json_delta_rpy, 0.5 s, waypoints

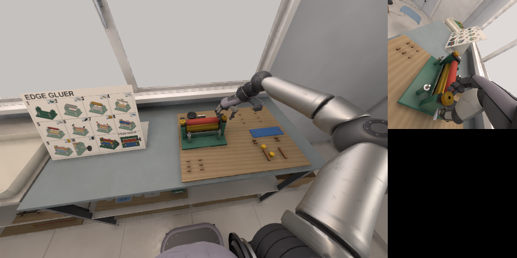R 535 -219 921, -1 -1 -100, 35 94 -2, 36, tips 13 15 104, 20 63 105, 6 63 105, -8 34 55. Base. Head -8 49. Camera 128 -14 1330, 65 -10 -75, -15 -99 0

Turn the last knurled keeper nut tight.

{"arm": {"position": {"x": 0.4, "y": 3.1, "z": 0.4}, "rotation": {"roll": 0.8, "pitch": -0.5, "yaw": 61.0}, "grip": 0.33, "thumb": {"thumb_x": 0.0, "thumb_y": 4.5, "thumb_z": 0.0}, "index": {"index_x": 0.1, "index_y": -4.5, "index_z": 0.1}, "middle": {"middle_x": 0.0, "middle_y": -6.2, "middle_z": -0.8}, "ring": {"ring_x": 0.0, "ring_y": 0.3, "ring_z": -0.5}}, "base": {"forward": -0.1, "left": 0.0, "turn_left": 0.0}}
